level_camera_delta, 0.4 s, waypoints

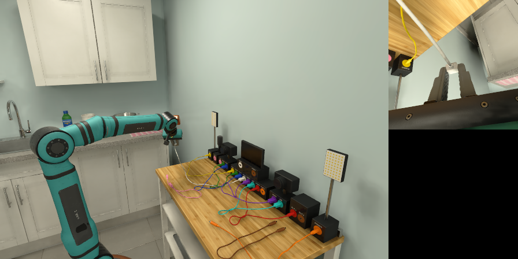R -129 447 1275, 9 79 61, -99 4 11, 18. Camera 1482, -1 27 96, 100 3 0

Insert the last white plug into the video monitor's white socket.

R526425400513577497492
